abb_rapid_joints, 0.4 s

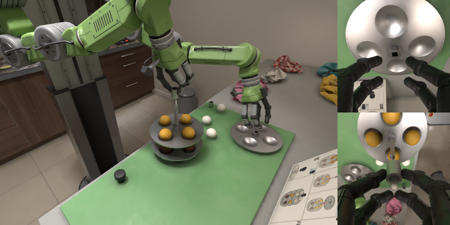R joints -23 4 83 28 70 -133 -101, 518 83 266, 0 38 -93, -100 0 0, 18, tips 19 -16 147, 18 18 147, -18 9 144, -18 -9 144. L joints 14 30 26 38 34 -85 -89, 716 321 87, 40 -6 -91, 14 99 0, 35, tips 19 25 147, 18 -26 147, -18 -25 147, -18 25 146. Torso joints 818. Base. Camera 852 -306 503, -59 60 -55, 73 68 -3
T_ROB_R: MoveAbsJ [-23.0,4.0,83.3,27.6,69.8,-132.6,-101.3], vmax, fine, tool0;
T_ROB_R: g_MoveTo 17.7;
T_ROB_R: Set_thumb [18.6,-16.1,146.5];
T_ROB_R: Set_index [18.4,17.6,146.5];
T_ROB_R: Set_middle [-18.4,8.9,143.6];
T_ROB_R: Set_ring [-18.4,-8.9,143.7];
T_ROB_L: MoveAbsJ [14.4,29.8,26.0,38.2,34.0,-85.0,-88.9], vmax, fine, tool0;
T_ROB_L: g_MoveTo 34.9;
T_ROB_L: Set_thumb [18.8,25.2,146.7];
T_ROB_L: Set_index [18.4,-25.7,147.0];
T_ROB_L: Set_middle [-18.4,-25.3,146.6];
T_ROB_L: Set_ring [-18.4,25.1,146.3];
Set_torso [818.4];
Set_base [0.0,0.0,0.0];

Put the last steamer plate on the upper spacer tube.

T_ROB_R: MoveAbsJ [-23.1,3.2,81.5,29.0,68.3,-130.7,-102.9], vmax, fine, tool0;
T_ROB_R: g_MoveTo 2.0;
T_ROB_R: Set_thumb [18.6,-1.1,140.5];
T_ROB_R: Set_index [18.4,-4.4,137.5];
T_ROB_R: Set_middle [-18.4,-3.1,138.6];
T_ROB_R: Set_ring [-18.4,3.1,138.7];
T_ROB_L: MoveAbsJ [14.0,37.7,16.5,31.5,30.6,-74.8,-93.6], vmax, fine, tool0;
T_ROB_L: Set_thumb [18.7,25.4,146.8];
T_ROB_L: Set_index [18.4,-25.6,147.1];
T_ROB_L: Set_middle [-18.4,-25.2,146.7];
T_ROB_L: Set_ring [-18.4,25.3,146.4];
Set_base [0.1,0.1,0.0];
